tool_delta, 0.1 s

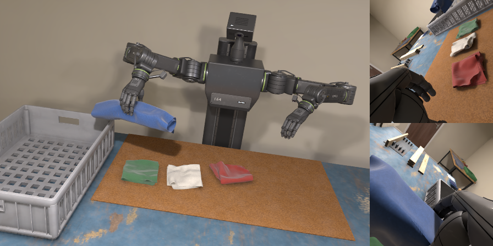R -131 547 1271, -3 100 -9, -33 -10 -94, 58, tips 16 -2 105, 17 69 106, 3 68 106, -10 68 102, -23 64 91. L 484 630 1365, -13 99 -11, 72 17 68, 40, tips 13 -13 104, 18 -66 105, 3 -65 105, -11 -66 102, -23 -68 92. Base. Camera 807, 4 41 91, 99 -10 0

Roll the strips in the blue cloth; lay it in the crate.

R493516497498499502485t498536497i500482497m500488497r500496500l500498500 L500500500500500500500t500500500i500500501m500500500r501500499l500500500
